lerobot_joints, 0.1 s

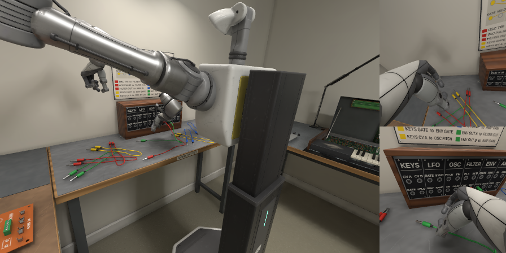R joints 91 24 -94 109 -143 80 -24, 552 93 80, 24 47 -85, 89 -46 0, 5, tips 17 35 122, 18 66 124, 7 47 80, -11 44 71. L joints 120 108 -106 123 -98 65 -106, 502 375 334, 13 -23 -96, -88 -47 0, 5, tips 17 -35 122, 19 -66 123, 7 -47 80, -11 -43 71. Torso joints 747. Base. Camera -349 582 451, 71 -63 -32, -65 -76 6
{"right_j1.pos": 90.6, "right_j2.pos": 24.0, "right_j3.pos": -94.2, "right_j4.pos": 109.4, "right_j5.pos": -142.7, "right_j6.pos": 80.2, "right_j7.pos": -24.4, "right_grip.pos": 5, "right_thumb_x.pos": 17.2, "right_thumb_y.pos": 35.2, "right_thumb_z.pos": 122.1, "right_index_x.pos": 18.5, "right_index_y.pos": 66.3, "right_index_z.pos": 123.6, "right_middle_x.pos": 7.1, "right_middle_y.pos": 46.7, "right_middle_z.pos": 79.8, "right_ring_x.pos": -10.9, "right_ring_y.pos": 43.5, "right_ring_z.pos": 71.3, "left_j1.pos": 120.3, "left_j2.pos": 108.3, "left_j3.pos": -106.0, "left_j4.pos": 123.2, "left_j5.pos": -97.6, "left_j6.pos": 64.6, "left_j7.pos": -105.9, "left_grip.pos": 5, "left_thumb_x.pos": 17.2, "left_thumb_y.pos": -35.5, "left_thumb_z.pos": 122.3, "left_index_x.pos": 18.8, "left_index_y.pos": -66.2, "left_index_z.pos": 123.4, "left_middle_x.pos": 6.7, "left_middle_y.pos": -47.3, "left_middle_z.pos": 79.9, "left_ring_x.pos": -10.7, "left_ring_y.pos": -43.1, "left_ring_z.pos": 70.9, "t1.pos": 747.3, "forward.pos": 0.0, "left.pos": 0.0, "turn_left.pos": 0.0}

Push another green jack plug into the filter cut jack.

{"right_j1.pos": 89.0, "right_j2.pos": 22.8, "right_j3.pos": -95.3, "right_j4.pos": 107.3, "right_j5.pos": -144.6, "right_j6.pos": 79.8, "right_j7.pos": -23.9, "right_grip.pos": 5, "right_thumb_x.pos": 16.6, "right_thumb_y.pos": 35.1, "right_thumb_z.pos": 122.1, "right_index_x.pos": 18.1, "right_index_y.pos": 66.2, "right_index_z.pos": 124.1, "right_middle_x.pos": 7.0, "right_middle_y.pos": 46.6, "right_middle_z.pos": 79.1, "right_ring_x.pos": -10.9, "right_ring_y.pos": 43.6, "right_ring_z.pos": 71.8, "left_j1.pos": 120.3, "left_j2.pos": 108.4, "left_j3.pos": -106.0, "left_j4.pos": 123.3, "left_j5.pos": -97.6, "left_j6.pos": 64.6, "left_j7.pos": -105.9, "left_grip.pos": 5, "left_thumb_x.pos": 17.6, "left_thumb_y.pos": -36.0, "left_thumb_z.pos": 122.2, "left_index_x.pos": 18.8, "left_index_y.pos": -65.3, "left_index_z.pos": 123.3, "left_middle_x.pos": 6.8, "left_middle_y.pos": -47.3, "left_middle_z.pos": 80.1, "left_ring_x.pos": -10.7, "left_ring_y.pos": -43.1, "left_ring_z.pos": 70.5, "t1.pos": 747.4, "forward.pos": 0.0, "left.pos": 0.0, "turn_left.pos": 0.0}
